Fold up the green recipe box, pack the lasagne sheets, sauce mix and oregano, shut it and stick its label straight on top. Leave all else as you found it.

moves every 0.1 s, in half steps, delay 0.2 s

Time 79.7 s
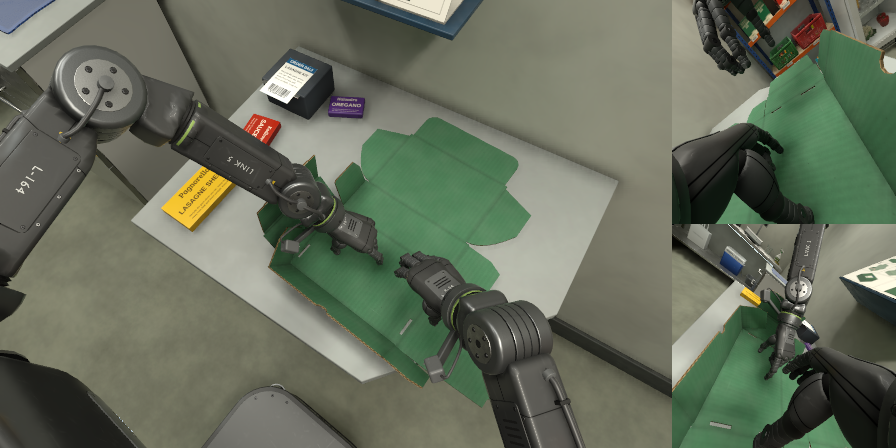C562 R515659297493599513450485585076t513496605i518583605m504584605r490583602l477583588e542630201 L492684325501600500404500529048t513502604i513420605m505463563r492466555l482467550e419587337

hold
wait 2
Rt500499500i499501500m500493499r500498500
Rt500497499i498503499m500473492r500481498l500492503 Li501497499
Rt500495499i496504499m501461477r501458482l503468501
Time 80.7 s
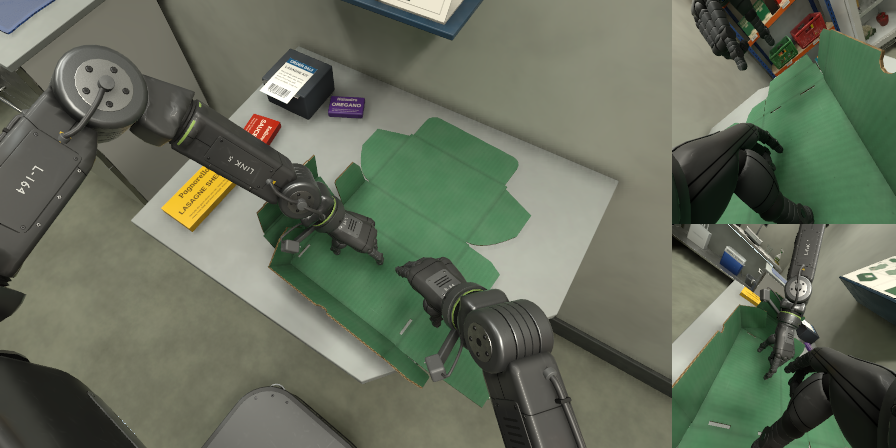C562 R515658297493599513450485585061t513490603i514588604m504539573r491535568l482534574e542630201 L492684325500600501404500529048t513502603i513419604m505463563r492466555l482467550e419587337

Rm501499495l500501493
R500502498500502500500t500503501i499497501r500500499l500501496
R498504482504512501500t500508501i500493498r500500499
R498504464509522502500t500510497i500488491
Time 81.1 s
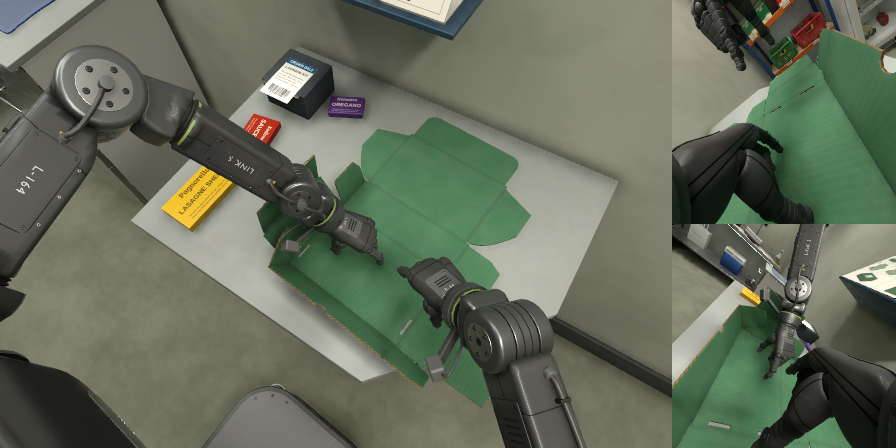C562 R515658297493599513450485585059t513490603i512585605m505537563r491534556l482533552e542630201 L492684325500600501404500529048t513502603i513419604m505463563r492466555l482467550e419587337

R497504447513528503500t500511492i500489488e502486414 Lt498498500i500498501
R496504444515530503500t500511488i500492488
R495506442515530505500t500509490i500497494
R494508444515530505500t500505493i500498497 Lt498498500
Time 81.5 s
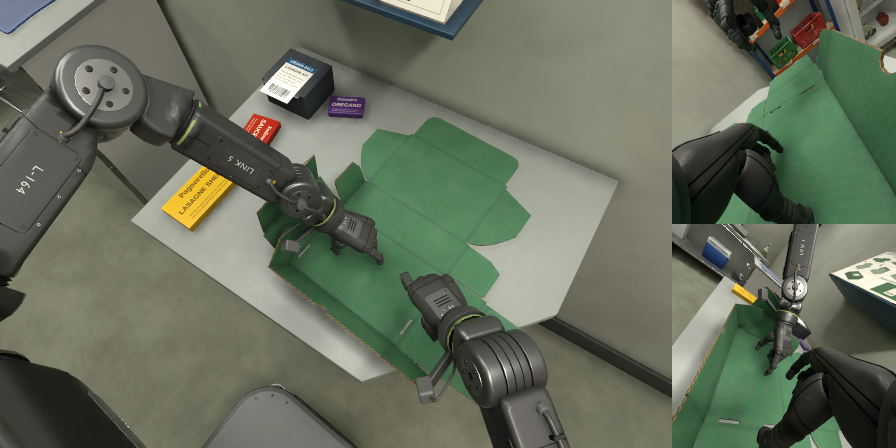C562 R514659290494598520463479590037t513504598i513571594m506536562r491534555l482533550e542629189 L491684325501600500404500529048t513502603i512420605m505463563r492466555l482467550e419587337

R494512444515530505500t500502499i501498499
R492516444515530503500t500506500i501492498m500500498r500500498l501500498 Li501497499
R489522449515530503500t500501500i500499500m499500500r501500500l501500500
R485528452513530503500t500500498i500502500r500500501
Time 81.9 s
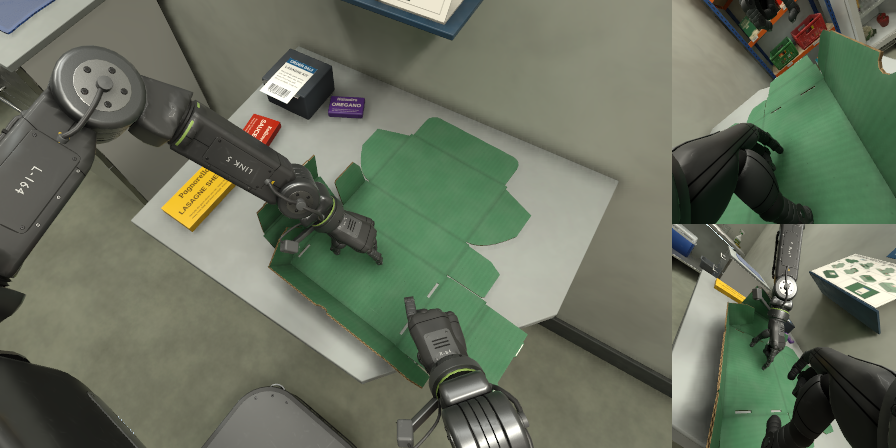C562 R513660280496595530480470593029t513510592i513567591m506536562r491534555l482533550e539626174 L491684325501600500404501529048t512502603i512420605m505463563r492466555l482467550e419588337

R483534459513530505500m500500501r500500501
R484536463515530505500t500499499i500502500
R485538469519528504500 Lt498497500
R490536474523524501500
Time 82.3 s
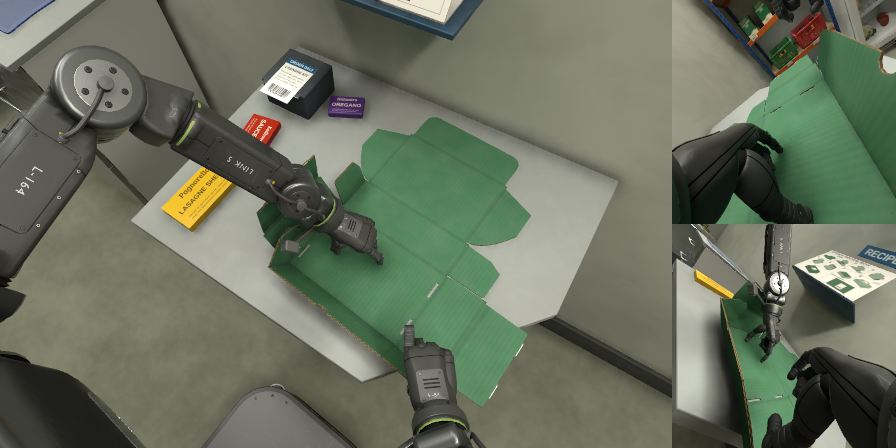C562 R510665273500592538497462592030t513510591i513568591m505536562r492534556l482533550e532629163 L491684325500600501404500529048t513502603i512419604m505463563r492466555l482467550e419587337

R497534484531516499500 L498526500
R503530497538508498500
R510530506542502497500 Lt499496501i502498500
R515532513538500496500
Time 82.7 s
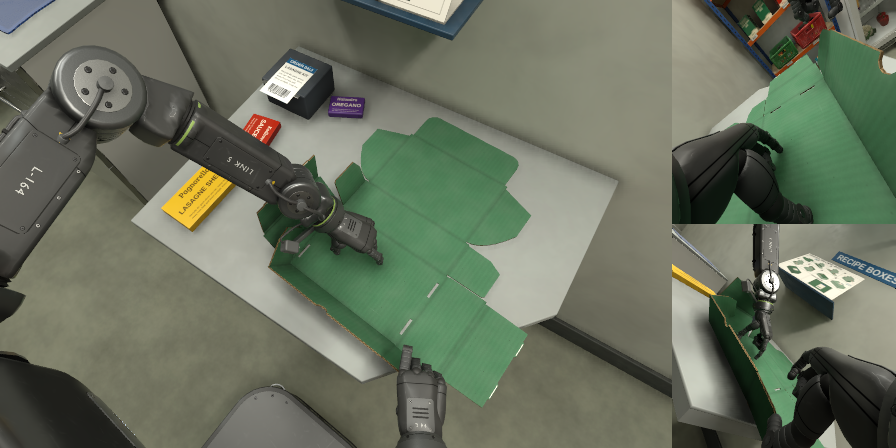C562 R509670270504585553507447585030t513510591i513569591m505536562r492534556l482533550e517637154 L491684325500600501404500529048t512502603i512419604m505463563r492466555l482467550e419587337

R524534525526500496500
R534528542 Lt499495501
R537510555500492500500
R536490564492482502500 Lt499494501
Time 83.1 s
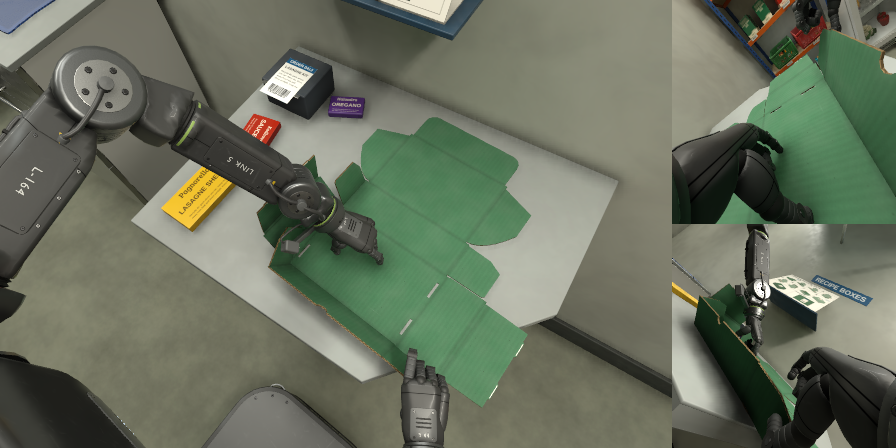C562 R512675273505574567505433574030t513510591i513569591m505536562r492534556l482533550e507644154 L492684325500600501404500529048t513502604i513420604m505463563r492466555l482467550e419587337

R527478566486470501500
R517476566482464500500 Lt499493501
R505480560479462496500
R496482556479462496500 Lt499492501
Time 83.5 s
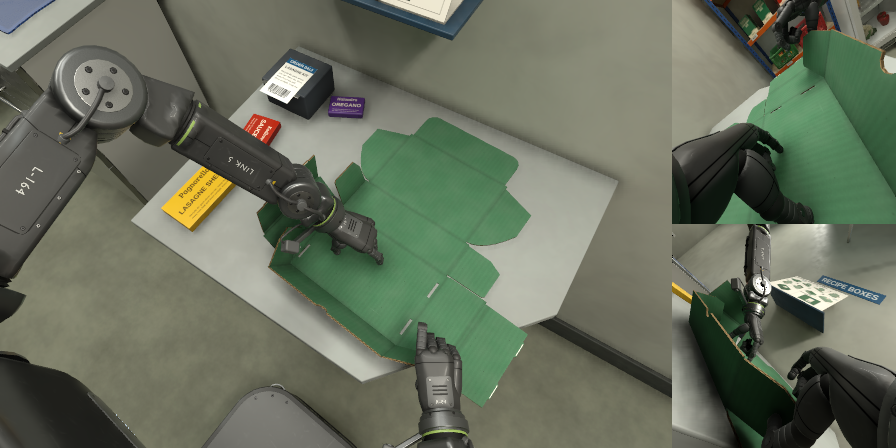C562 R516672284496577563495437577030t513510591i513569591m505536562r492534556l482533550e527637167 L492684325500600501404500529048t513502604i513420604m505463563r492466555l482467550e419587337

R487486554479460496500
R477490554479460496500t499500500 Lt499491501i501497500
R466494552478458493500
R457498548477458491500
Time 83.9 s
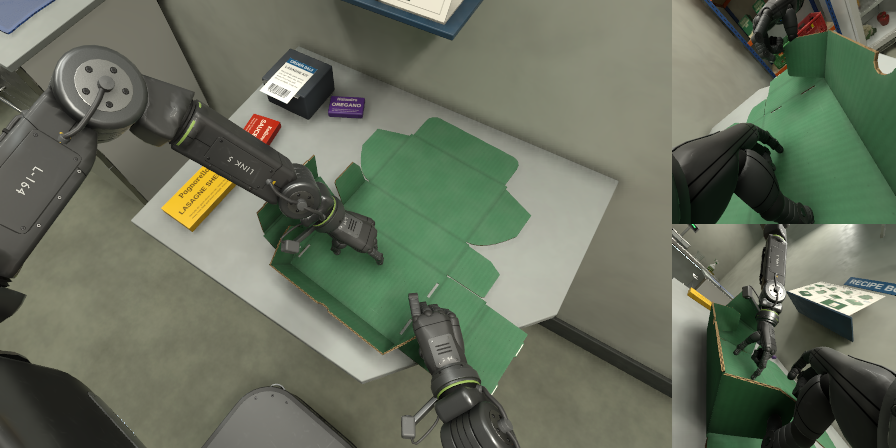C562 R513670293484584552476446580030t513510591i513569591m505536562r492534556l482533550e545621185 L492684325500600501404500529048t513502604i513420604m505463563r492466555l482467550e419587337

R448502542477456489500
R444508535477456489500
R438514526479456486500
R434518517481456486500 Lt499490500
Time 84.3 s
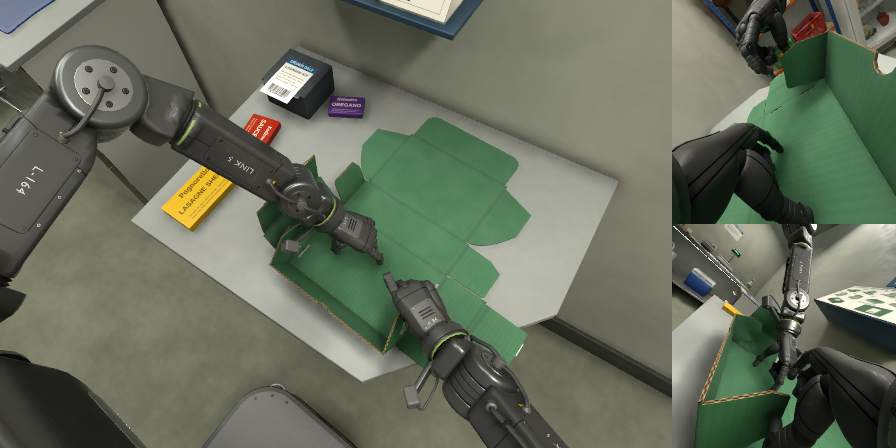C562 R504670300478590537454457577030t512510591i513569591m505536562r492534556l482533550e551603209 L492684325500600501404500529048t513502604i513419604m505463563r492466555l482467550e419587337

R432522507482456485500
R434524496482456485500t501501500 Li500497500
R460496496485470487500 Li500498500
R499454504487492488500
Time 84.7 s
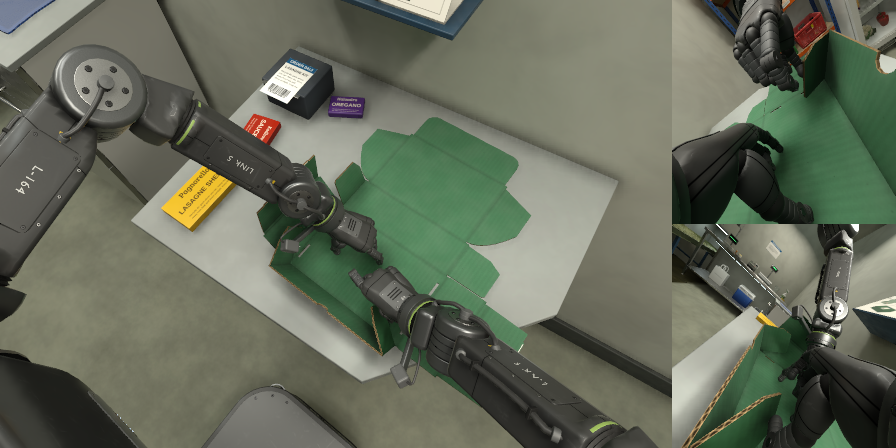C562 R493673301478595522432469566030t512510591i513569591m505536562r492534556l482533550e547590229 L491684325500600501404500529047t513501604i513418604m505463563r492466555l482467550e419587337

R548430512490508492500 Li500499500
R583434515492516493500 Lt499491500
R608460517493518495500e496444482 Li499500500
R619484519493520495500t500499500e505480478
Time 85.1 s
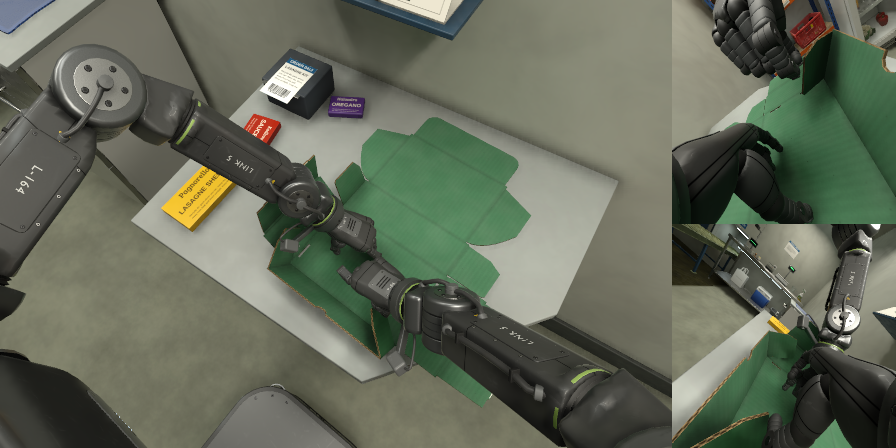C562 R497665301484597516429477567030t513511591i513569591m505536562r492534556l482533550e544576233 L491684325500600501404500529047t513500604i513418604m505463563r492466555l482467550e419587337

R623508518493520495500e512508479 Li500501500
R625524518492520493500e513526485
R620536517492518493500e511536494
R619542519492518493500e510546498 Li500501500
